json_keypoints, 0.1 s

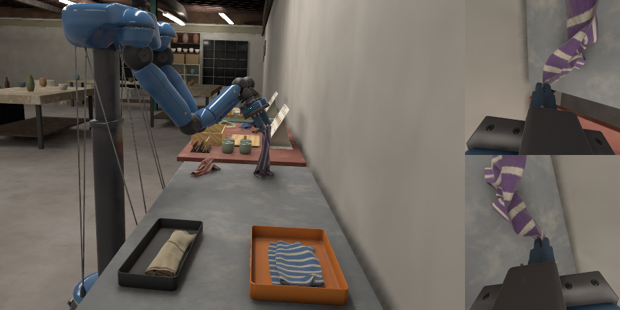R 573 113 1054, 51 -9 -86, 84 -15 52, 2. L 607 291 1054, 51 -9 -86, -84 17 -51, 3. Base. Camera 500 -1744 1342, -3 97 -22, 100 4 4
{"right": {"points": [511.6, 123.4, 1156.8, 563.1, 114.5, 1048.2, 582.0, 111.0, 1059.8]}, "left": {"points": [546.9, 302.5, 1157.1, 597.8, 293.3, 1048.2, 617.1, 289.4, 1060.0]}, "base": [0.0, 0.0, 0.000]}

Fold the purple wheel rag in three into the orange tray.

{"right": {"points": [517.3, 103.9, 1180.8, 578.7, 94.9, 1077.6, 594.7, 92.4, 1089.3]}, "left": {"points": [544.9, 288.1, 1180.7, 604.2, 279.6, 1076.0, 624.8, 276.0, 1091.1]}, "base": [0.0, -0.2, 0.000]}
